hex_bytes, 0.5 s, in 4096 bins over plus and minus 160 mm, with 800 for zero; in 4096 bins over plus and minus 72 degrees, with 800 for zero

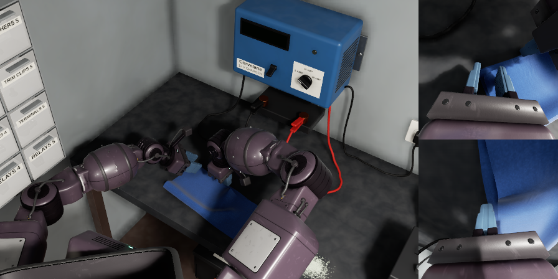R 44 1183 1048, 6 99 8, -65 11 -75, 0. L -56 1172 1109, 74 62 27, 32 3 -95, 31. Camera 1198, 0 69 72, 100 1 0

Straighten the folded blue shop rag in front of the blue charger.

800800800800800800FFF7F488680F7FF7FA802FF0
